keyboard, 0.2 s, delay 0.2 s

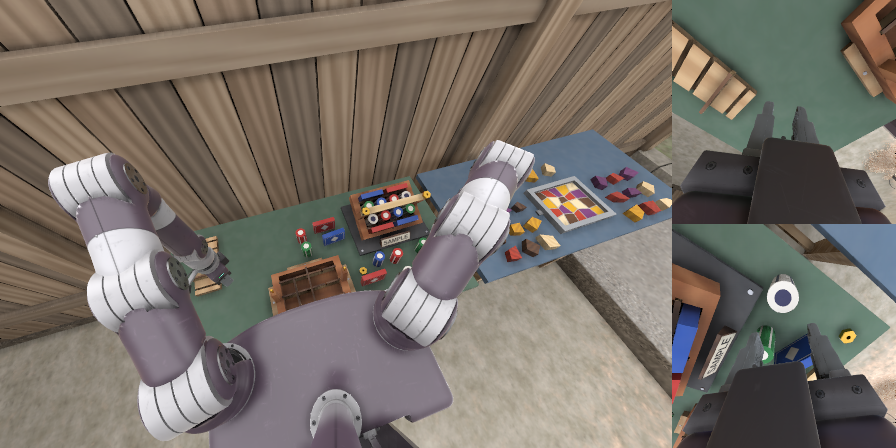R 400 813 449, 0 100 0, 88 0 -48, 57. L -366 781 266, 0 100 -1, 80 0 -61, 26. Base. Camera 914, 0 85 52, 100 0 0

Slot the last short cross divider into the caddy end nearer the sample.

L> a43 f16 w9 e10
